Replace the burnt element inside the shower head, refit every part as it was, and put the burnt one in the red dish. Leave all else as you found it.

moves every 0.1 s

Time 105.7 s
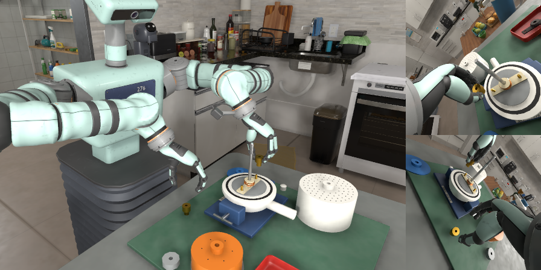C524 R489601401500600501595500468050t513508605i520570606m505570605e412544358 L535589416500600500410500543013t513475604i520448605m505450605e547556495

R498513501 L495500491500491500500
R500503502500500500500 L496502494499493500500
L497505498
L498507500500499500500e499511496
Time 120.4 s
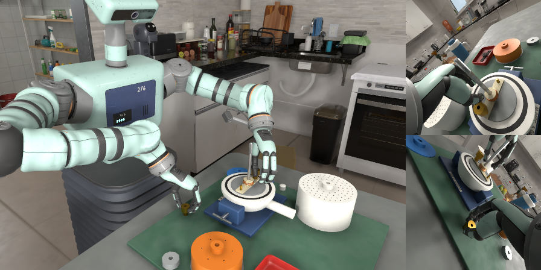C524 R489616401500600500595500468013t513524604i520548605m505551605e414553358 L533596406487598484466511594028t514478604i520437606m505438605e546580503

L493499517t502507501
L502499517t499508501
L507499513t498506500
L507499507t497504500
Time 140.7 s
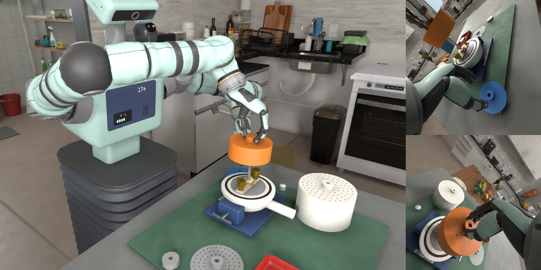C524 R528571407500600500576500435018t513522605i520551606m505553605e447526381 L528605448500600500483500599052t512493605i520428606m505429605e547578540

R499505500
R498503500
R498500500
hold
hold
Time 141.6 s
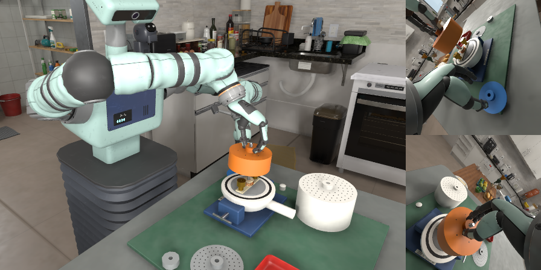C524 R528578407500600500576500435018t513522605i520551606m505553605e448529380 L528605448500600500483500599052t512493605i520428606m505429605e547578540

R498507500
hold
hold
Rt503514497i499492497
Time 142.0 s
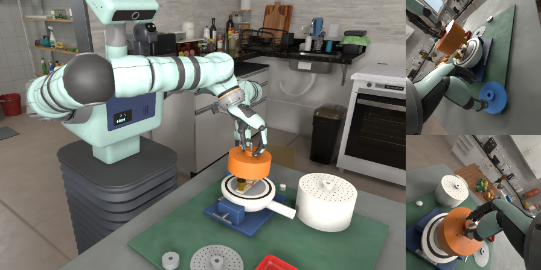C524 R528579407500600500576500435018t513522605i520551606m505553605e448530380 L528605448500600500483500599052t512493605i520428606m505429605e547578540

R498500500
R498508500
R499517500
R499521500
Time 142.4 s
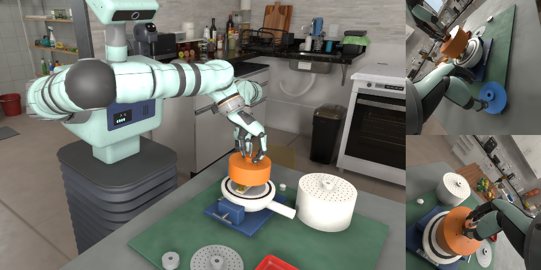C524 R528585407500600500576500435017t513522605i521551606m505553605e449533379 L528605448500600500483500599052t512493605i520428606m505429605e547578540

R498521500
R498515500
R498509500
R498503500
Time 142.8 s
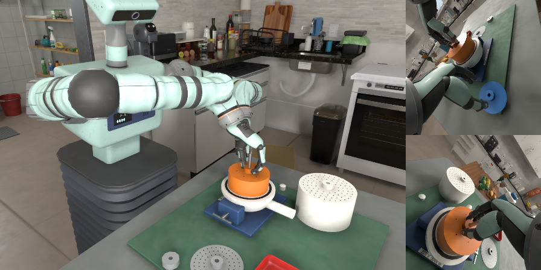C524 R528591407500600500576500435017t514522605i521551606m505553605e450537378 L528605448500600500483500599052t512493605i520428606m505429605e547578540

R498500500
hold
hold
R499498500500501500500t501510497i498494498m499496499 L498508501t500498500i500502500m500503500
Rt500504499i499498499m500499499 L498518502t500496500i500504500m500505500
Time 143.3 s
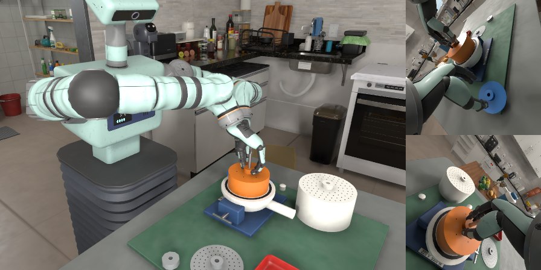C524 R528592407500600500576500435018t514521605i521551606m505553605e450537379 L528607448500600500483500599051t512493605i520429606m505429605e547579540

Rt500499500i500501500m500501500 L498521502i500504500m500505500
Rt500499500 L499520501t500496500i500505500m500505500
R498497500500499500500t500498500i500502500m500502500 L499515500t500496500i500505500m500505500
R498496500t500498500i500502500m500502500 L498510500t500496500i500505500m500505500
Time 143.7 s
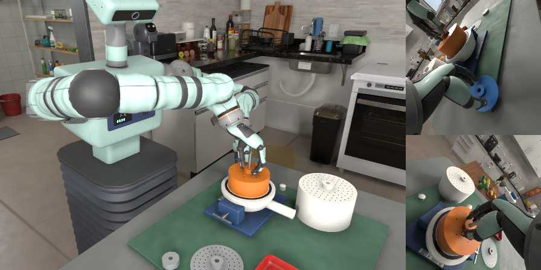C524 R528591407500600500576500435021t513519605i521552606m505554605e450537379 L528616449500600500483500599042t513489605i520434606m505435605e544585542

Rt500495500i500507500m500505500 L498505500t500496500i500506500m500505500
Rt500494500i500511500m500508500 Lt500496500i500506500m500505500
Rt500497500i499508500 Lt500495500i500506500m500505500
Lt500495500i500506500m500505500
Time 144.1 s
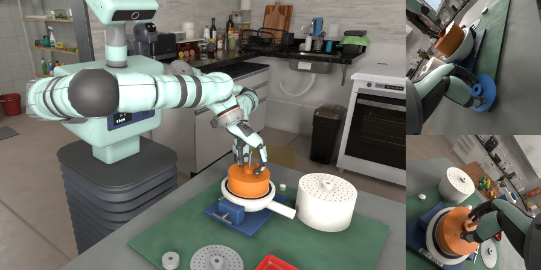C524 R528591408500600500576500435035t513514605i521562606m505562605e450536379 L528618449500600500483500599030t513484605i520441606m505442605e544586542

Rt500501500 L499499500t500494500i500506500m500505500
Ri500500499 Lt500494500i500506500m500505500
Lt500493500i499501500m500500499
Lt500496500m500498500
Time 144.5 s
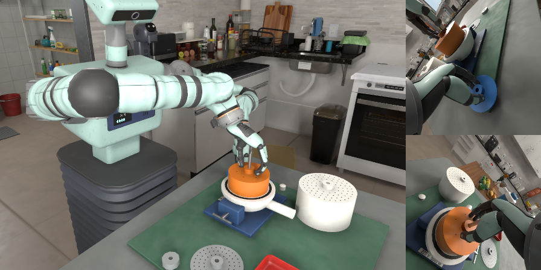C524 R528591407500600500576500435035t513515605i520563605m505563605e450536379 L528618449500600500483500599021t512479605i521446606m505446606e544586542

Lt501494499i499505499m500503499
Lt501491497i499508498m500506498
R499496499t500498499i500503500m500503500 L499498500t501488496i499510497m500508497
R499486500t500492499i500508500m500508500 L499489500t501488496m500507498
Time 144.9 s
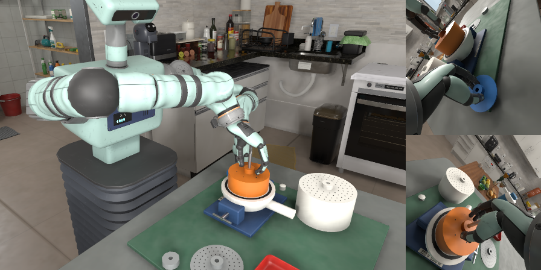C524 R528590407500600500576500435038t513514604i520565605m505565605e450536379 L528617449500600500483500599018t512478605i520447606m506447605e544586542

R498475500i500508500m500508500e499492502 L498477500t501491498i499506498m500504499
R498466500t500494500 L498468500
R498461500 L498462500
R498461500 L498459500e509476494
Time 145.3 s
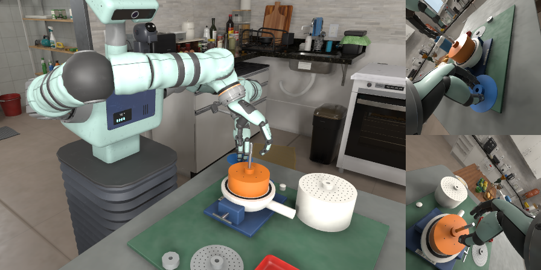C524 R528575407500600500576500435052t513507604i520571605m505571605e448529380 L528603449500600500483500599019t512479605i520447605m506447605e547577541

R497465498 L499457500e508475493
R493476487 L499457499e506473490
R487488473 L499457497t502488497i499506498
R481498462 L498458494t502487497i499507498m499504498
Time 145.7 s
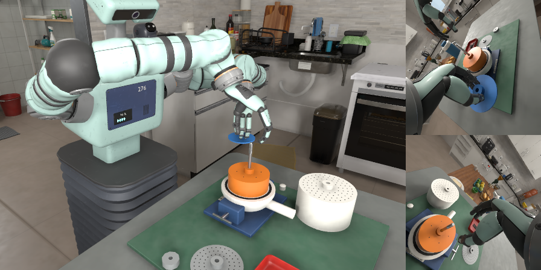C524 R525567399500600500576500435052t513507604i520571605m505572605e442525378 L528584448500600500483500599019t512478605i520447605m506447605e550565537

R478504457 L498459490500501500500m499505498
R477505455 L498462483500502500500t501489497i499506498m500504498
R478505456 L499468476500503500500t501491498m500503500
R479508457 L499477468500504499500
